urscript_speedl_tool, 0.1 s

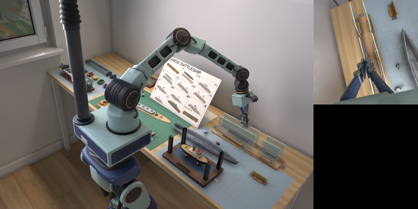R 498 829 1105, 25 95 -19, -73 6 -68, 2. Base. Camera 936, 2 55 84, 100 -4 0

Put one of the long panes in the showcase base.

speedl(in_tool([0.030, -0.005, -0.093, 0.00, 0.00, 0.00]), a=5)
rq_move(255)
set_base([0.000, 0.000, 0.00])
